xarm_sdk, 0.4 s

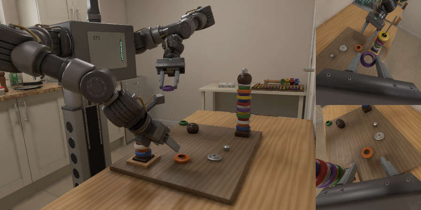R 589 -193 106, 8 71 -70, 99 -12 0, 70. L 478 -17 257, 31 -64 -70, -90 -44 0, 44. Camera 989 -715 379, -61 76 -22, 78 62 -5
right.set_servo_cartesian([589.0, -193.3, 105.6, -179.6, -46.0, 82.9])
right.set_gripper_position(539)
left.set_servo_cartesian([477.7, -16.7, 256.7, 179.9, -45.8, -63.9])
left.set_gripper_position(338)

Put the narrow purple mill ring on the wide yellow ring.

right.set_servo_cartesian([592.5, -121.7, 59.6, -180.0, -46.1, 87.4])
left.set_servo_cartesian([481.6, -109.9, 307.3, 180.0, -45.8, -64.3])
left.set_gripper_position(263)
